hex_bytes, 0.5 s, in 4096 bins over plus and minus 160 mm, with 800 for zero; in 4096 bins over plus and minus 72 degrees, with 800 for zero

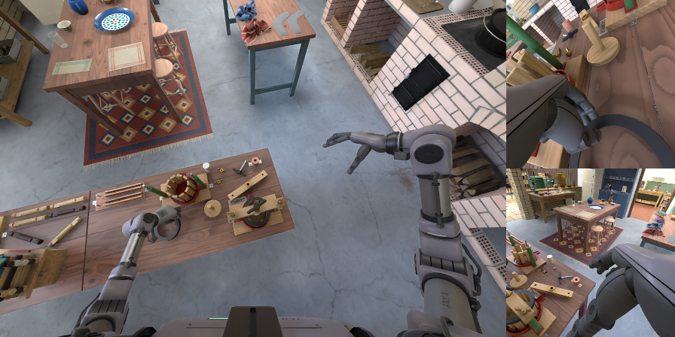R 292 523 245, -42 87 -25, -51 0 86, 96, tips 15 -12 123, 26 105 124, 5 106 125, -16 106 122, -40 102 103. L -420 949 81, -6 100 -6, -70 -9 -71, 11, tips 15 -32 124, 21 -59 125, 5 -59 125, -12 -41 57, -27 -39 53. Base. Head 0 69. Camera 981, 0 93 36, 100 0 0

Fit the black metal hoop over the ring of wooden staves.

80080080080080080000080080080080080080080080080080080080080080080080281172E800800800FFF8008008008008008008008008007FE7F47FA7FD7F67EA800800800800800
